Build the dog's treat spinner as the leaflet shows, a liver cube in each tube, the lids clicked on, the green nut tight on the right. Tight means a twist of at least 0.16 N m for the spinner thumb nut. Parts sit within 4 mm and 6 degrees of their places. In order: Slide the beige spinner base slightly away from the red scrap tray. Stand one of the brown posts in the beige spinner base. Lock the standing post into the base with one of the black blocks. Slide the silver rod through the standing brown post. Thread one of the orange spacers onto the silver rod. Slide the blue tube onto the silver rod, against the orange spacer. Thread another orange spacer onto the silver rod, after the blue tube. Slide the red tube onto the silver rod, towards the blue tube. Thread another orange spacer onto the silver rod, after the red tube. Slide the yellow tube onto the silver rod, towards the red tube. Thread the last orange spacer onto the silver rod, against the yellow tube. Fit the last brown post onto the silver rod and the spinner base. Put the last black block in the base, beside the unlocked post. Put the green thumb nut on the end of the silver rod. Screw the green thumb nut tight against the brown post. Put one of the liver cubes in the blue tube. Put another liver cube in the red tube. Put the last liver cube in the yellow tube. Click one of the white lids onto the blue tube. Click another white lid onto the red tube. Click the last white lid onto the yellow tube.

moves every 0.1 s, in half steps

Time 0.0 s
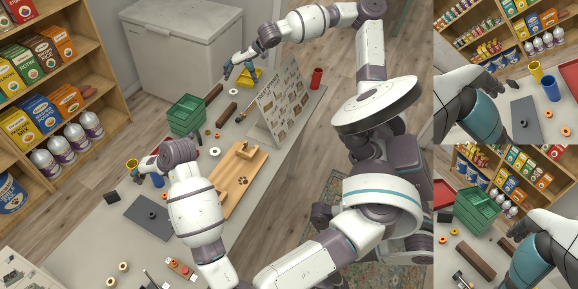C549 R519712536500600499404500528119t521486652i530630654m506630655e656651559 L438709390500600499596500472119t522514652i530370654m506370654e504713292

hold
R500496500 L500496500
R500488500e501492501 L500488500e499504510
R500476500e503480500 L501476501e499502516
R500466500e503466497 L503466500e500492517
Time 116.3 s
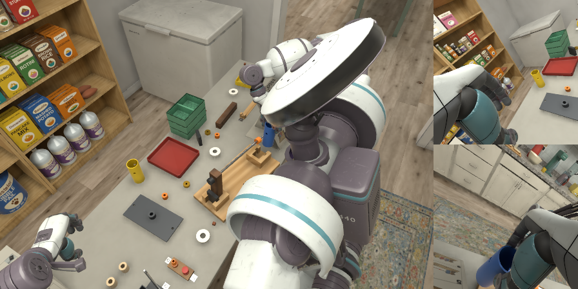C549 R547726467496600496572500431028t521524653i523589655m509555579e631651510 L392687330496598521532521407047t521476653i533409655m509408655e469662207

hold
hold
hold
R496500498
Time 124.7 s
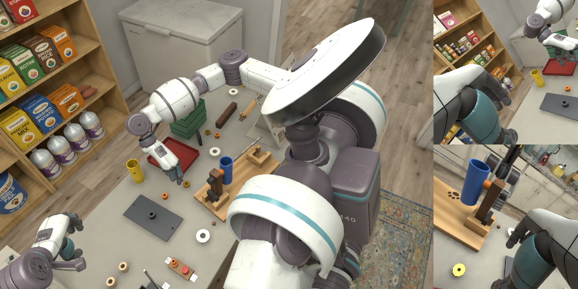C549 R441737414499600497572499430046t521513653i522603655m509554593e510667495 L393687330495598520532521407047t521476653i533409655m509408655e469662207

R437592491504500500500e449542447
R443592489504500500500e455542448
R456580490e464536454
R470562493503500501500e474528467
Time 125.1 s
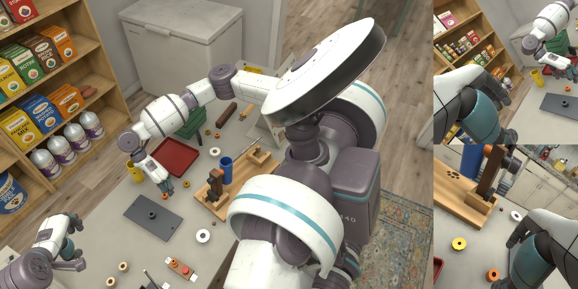C549 R431752412501600499572498430046t521513653i522603655m509554593e500676484 L393687330496598520532521407047t521476653i533409655m509408655e469662207

R485534498
R497514499
hold
hold
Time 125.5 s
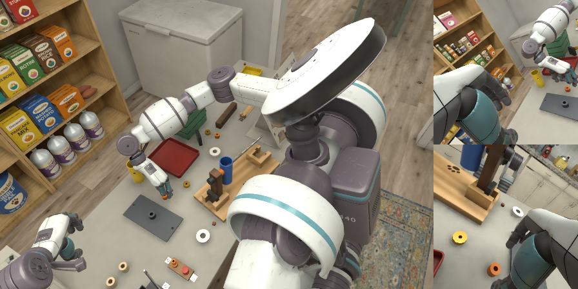C549 R429756412500600500572500430046t521512653i522603655m509554593e499678482 L393687330495598521532521407047t521476653i533409655m509408655e469662207

R500518500t500502500i500499500
R498534501t500505500i500496500
R500546500
R500544500t500504500i500496500
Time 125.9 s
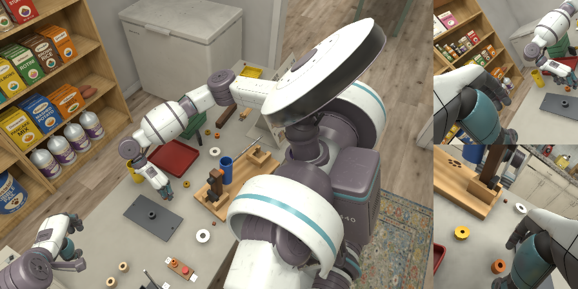C549 R429763412500600499572499430040t522517653i522599655m509554593e499681481 L393687330495598521532521407047t521476653i533409655m509408655e469662207

R500540500t500504500i500495500
R500532500t500504500i500495500e497508492
R502518499t500504500i500495500e497502495
Rt499504500i500494500
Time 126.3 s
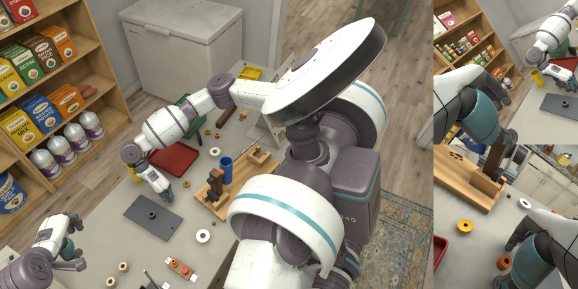C549 R429769412500600500572500430033t522521653i522594655m509554593e499683480 L393687330495598521532521407047t521476653i533409655m509408655e469662207

R500500500t500504500i501494500
Rt500504500i501493500
Rt500504500i500493500
Rt500504500i500494500
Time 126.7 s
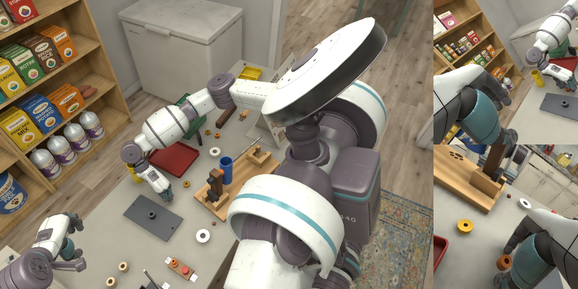C549 R429769412500600500572500430024t521525653i522586655m509554593e499684480 L393687330495598521532521407047t521476653i533409655m509408655e469662207

Rt500505500i500494500
Rt500505500i501493500
Rt500505500i501493500
Rt500505500i501493500
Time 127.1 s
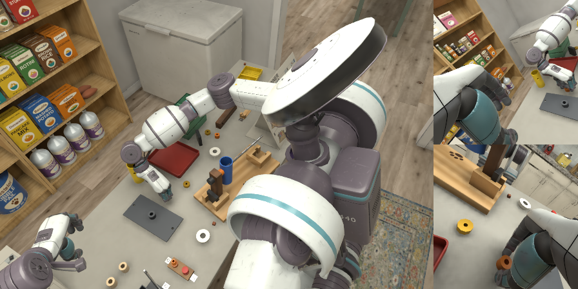C549 R429769412500600500572500430015t521531654i523578655m509554593e499684480 L393687330495598521532521407047t521476653i533409655m509408655e469662207

Rt500505500i501494500
Rt500505500i501494500
Rt500503499i500496499
Rt500508498i501491497m500500497
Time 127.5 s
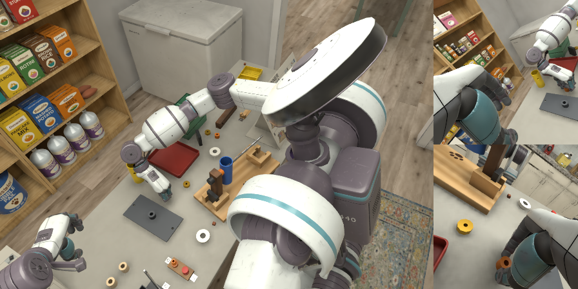C549 R429768412500600500572500430011t521533654i524574656m509554593e499684480 L393687330495598521532521407047t521476653i533409655m509408655e469662207

Rt501514496i502487495m500499496
Rt501515496i502486495
Rt501516496i502485495m500500496
Rm500500496
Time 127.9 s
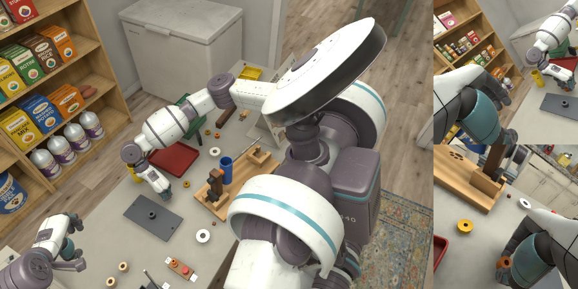C549 R429769412500600500572500430009t521534653i524574655m509554588e499684480 L393687330495598521532521407047t521476653i533409655m509408655e469662207

Rm500500496
Rm500500496
R500496500
R501468502m500500496
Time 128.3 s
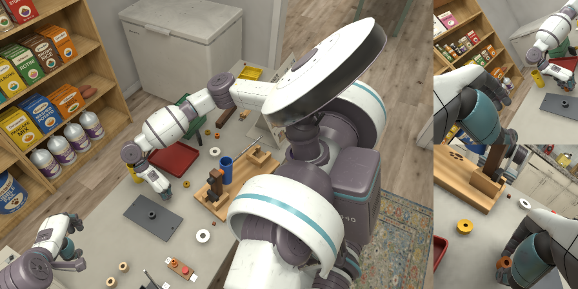C549 R429768412500600500572500430009t521534653i524574655m509554583e499684480 L393687330495598521532521407047t521476653i533409655m509408655e469662207

R507438503499504498500
R524414511497518492500m500500497e524462541
R546414520495534484500e547466558
R561420528493546478500t502515496m500501498e568476568
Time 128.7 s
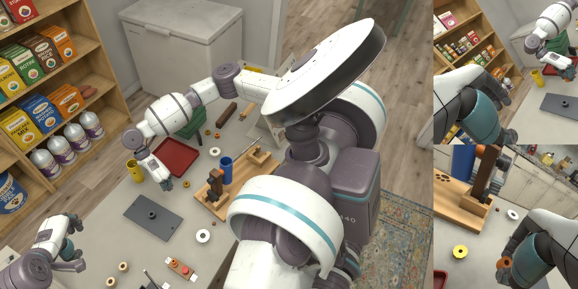C549 R435751414506600498560494420009t521534653i524574655m509554580e504677487 L393687330496598521532521408047t521476653i533409655m509408655e469662207

R568434532491550475500e580488570
R571446533491552470500e588492567
R571452533491552468500e592494562
R571454533490552466500e596492557
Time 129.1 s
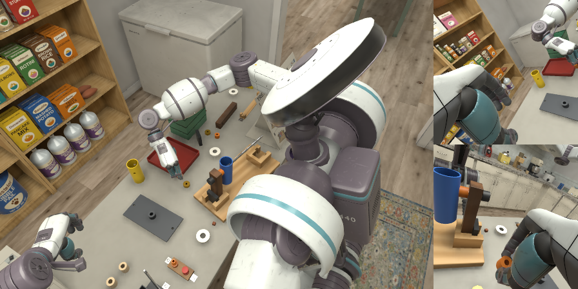C549 R450740420523596487525482405009t521535653i524574655m509555579e521674501 L393687330495598521532521408047t521476653i533409655m509408655e469662207

R573458532490550466500
R574458533492550465500
R574460533491548463500
R573462532490548462500e605484542
